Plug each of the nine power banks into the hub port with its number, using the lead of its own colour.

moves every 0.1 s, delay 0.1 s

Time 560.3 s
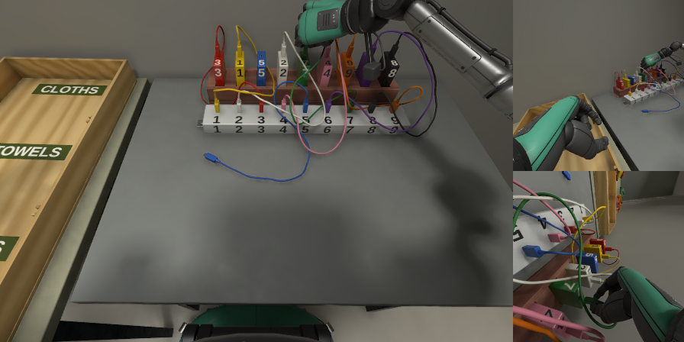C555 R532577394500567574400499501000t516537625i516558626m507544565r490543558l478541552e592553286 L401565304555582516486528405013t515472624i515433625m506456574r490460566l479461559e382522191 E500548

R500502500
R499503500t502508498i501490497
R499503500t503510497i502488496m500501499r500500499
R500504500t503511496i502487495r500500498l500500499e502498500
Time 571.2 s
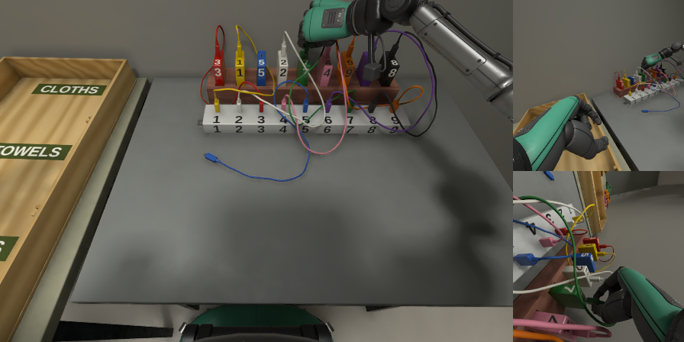C555 R533577394496571570401487507000t513538624i516558626m507545564r490543556l478541551e593554285 L401565304555582516486528405013t515472624i515433625m506456574r490460566l479461559e382522191 E500548

Rt502508498m500500502l501500501
hold
R500500500499500500500
R500499501496501499500
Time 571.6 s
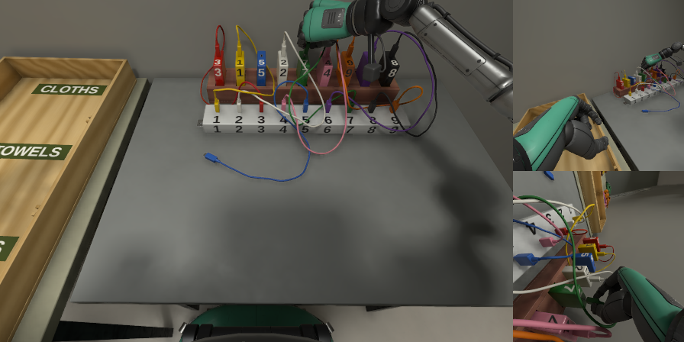C555 R533577394496571570401487507000t513537625i516557626m507545566r490542558l479541553e593554285 L401565304555582516486528405013t515472624i515433625m506456574r490460566l479461559e382522191 E500548

R499499501493502497500
R499499501
R500499500498501499500
hold
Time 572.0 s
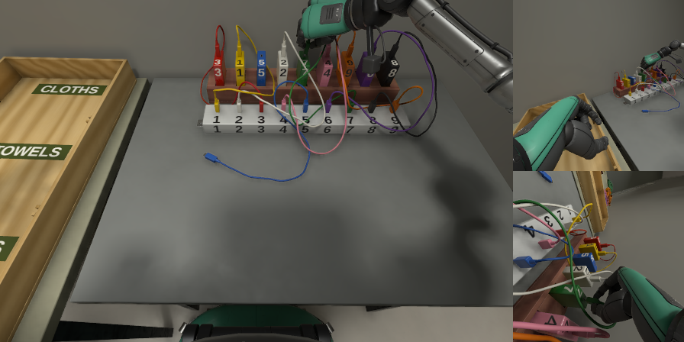C555 R533577394499576565401490510000t513537625i516557626m507545566r490542558l479541553e591552287 L401565304555582516486528405013t515472624i515433625m506456574r490460566l479461559e382522191 E500548

hold
R500500500
hold
hold
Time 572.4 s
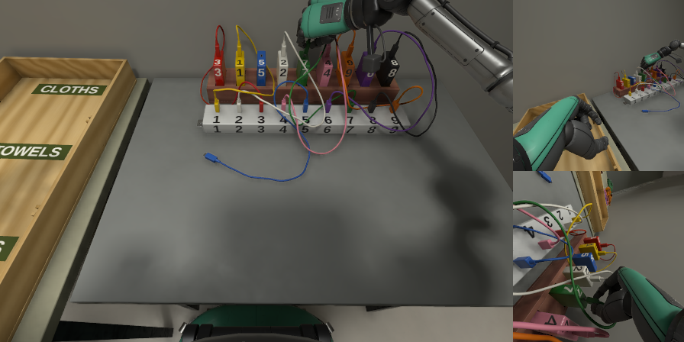C555 R533577394499576565401490510000t513537625i516557626m507545566r490542558l479541553e591552287 L401565304555582516486528405013t515472624i515433625m506456574r490460566l479461559e382522191 E500548

R500501500
R500502500t502509497
R499503500
R499504500
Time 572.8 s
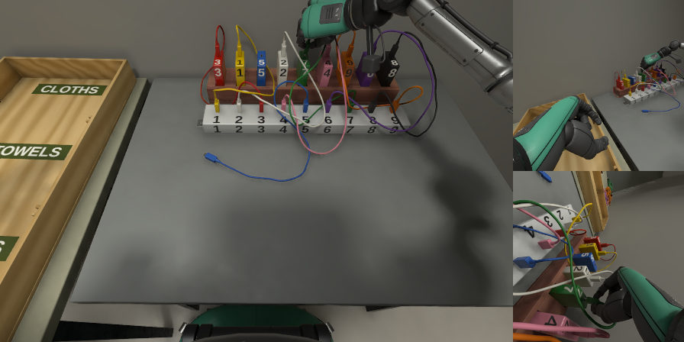C555 R533577394499576565401490510000t513537625i516557626m507545566r490542558l479541553e591552287 L401565304555582516486528405013t515472624i515433625m506456574r490460566l479461559e382522191 E500548

R500505500t502510497i501490497m500500499r499500499
R500506500t503512497i502488496m500500498l500500499
R500505500499500500500t503513496i502487495r500501498
Rt504514496i502485495m500500498
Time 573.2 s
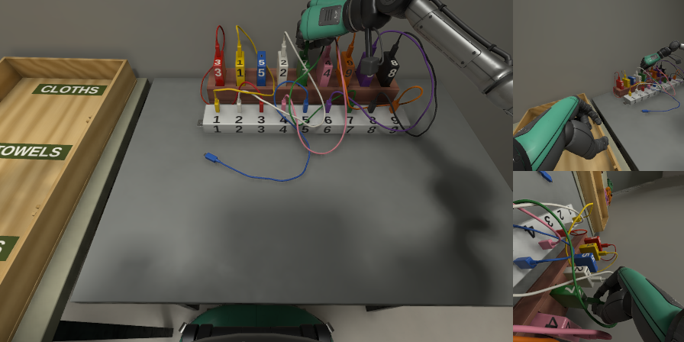C555 R532578394499575566401490510000t512538624i516558626m507545565r490542558l478541552e591552287 L401565304555582516486528405013t515472624i515433625m506456574r490460566l479461559e382522191 E500548

Rt505515495i503483494l500501499
Rt505516495
hold
R501502500
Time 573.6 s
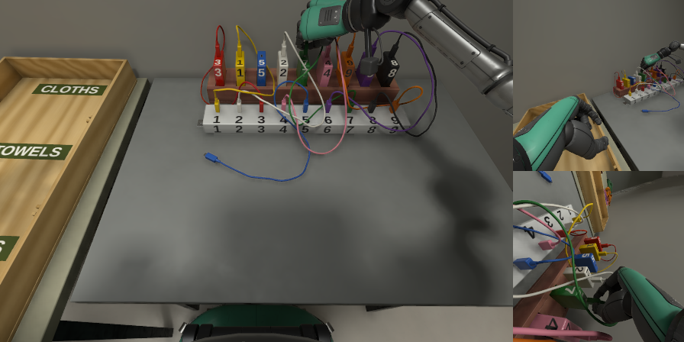C555 R532578394499576565401489510000t511539624i516558626m507545563r490543557l478542551e591552287 L401565304555582516486528405013t515472624i515433625m506456574r490460566l479461559e382522191 E500548

R502500501t506515495
R502499502
hold
hold
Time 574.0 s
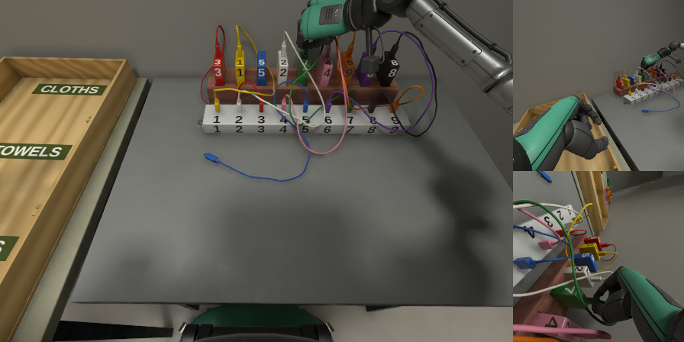C555 R532578394499576565401490510000t513539624i516558626m507545563r490543556l478542551e591552287 L401565304555582516486528405013t515472624i515433625m506456574r490460566l479461559e382522191 E500548

R500502500t504511497i502487496r500500499
R500503500t504507498i501491497
R500504500t504508498i501489497m500500501r499500500l501499500
R501505500t504510497i501488496
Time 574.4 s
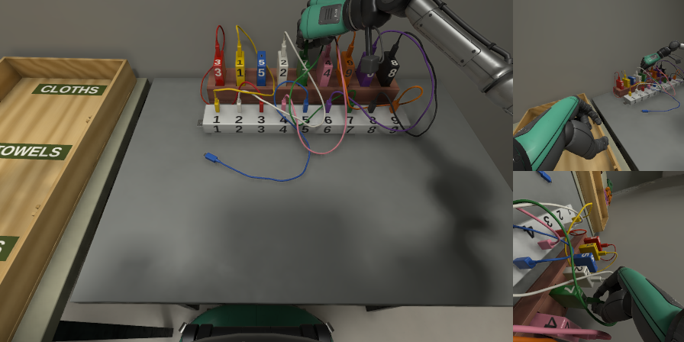C555 R532578394499576565401490510000t513538624i516558627m507545563r490543556l478542551e591552287 L401565304555582516486528405013t515472624i515433625m506456574r490460566l479461559e382522191 E500548

R501506500t504511496i502486495m499500500
Rt504513496i502485495
Rt505515495i503484494l500501500
Rt505516495i503483494
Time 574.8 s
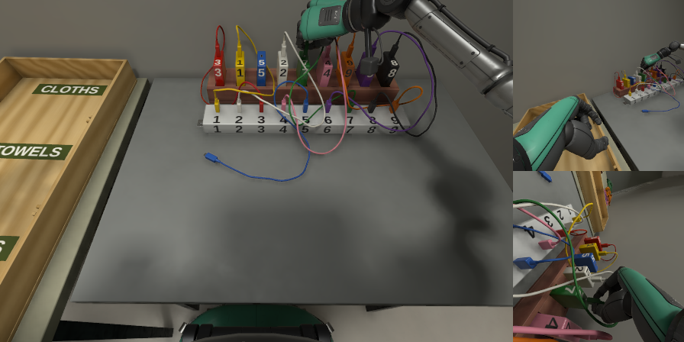C555 R532578394499576565401489510000t512538624i516557626m506545564r489543556l478541551e591552287 L401565304555582516486528405013t515472624i515433625m506456574r490460566l479461559e382522191 E500548

Rm500500499r500500499
hold
R501502500
R501500501
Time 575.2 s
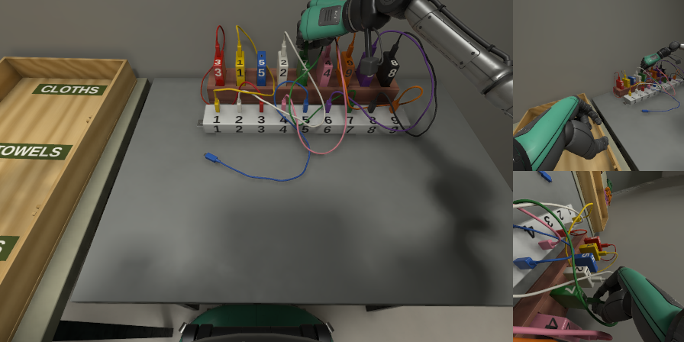C555 R532578394499576565401489510000t512539624i516558626m506545563r490543556l478542551e591552287 L401565304555582516486528405013t515472624i515433625m506456574r490460566l479461559e382522191 E500548

R501498502
R501497501
Rt504514495i502485494
R501499500t503509497i501490496
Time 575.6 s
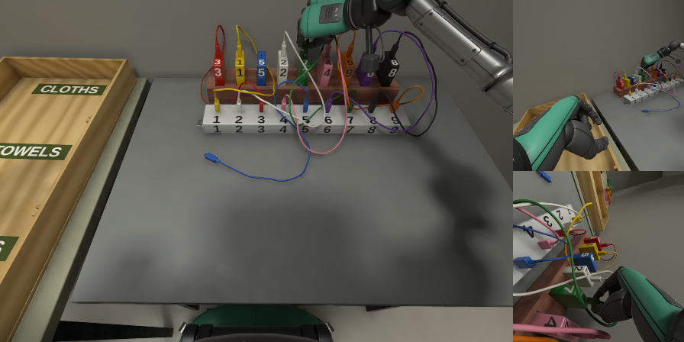C555 R532577394499576565401490510000t513538625i516557626m506545563r490543556l478542551e590552287 L401565304555582516486528405013t515472624i515433625m506456574r490460566l479461559e382522191 E500548

Rt503508498i501491497m500500501r500500501l500499500
Rl501499501
Rm500500502
Rt502509497r500500501
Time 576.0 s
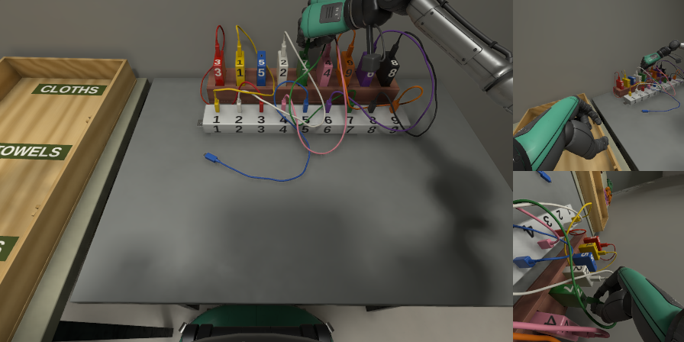C555 R533577394499576565401490510000t514537625i516558626m506545564r490543557l478541552e590552287 L401565304555582516486528405013t515472624i515433625m506456574r490460566l479461559e382522191 E500548

R499500501
hold
hold
hold
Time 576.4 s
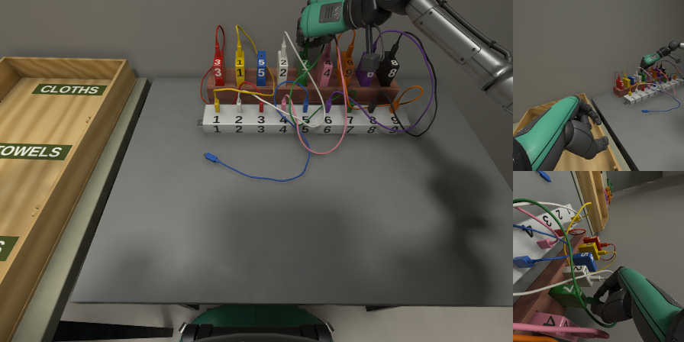C555 R532577395499576565401490510000t514537625i516558626m506545565r490543557l478541552e590552288 L401565304555582516486528405013t515472624i515433625m506456574r490460566l479461559e382522191 E500548

R500501500
R500502500
R500503500
R500504500
R500504499t502510497i502489497
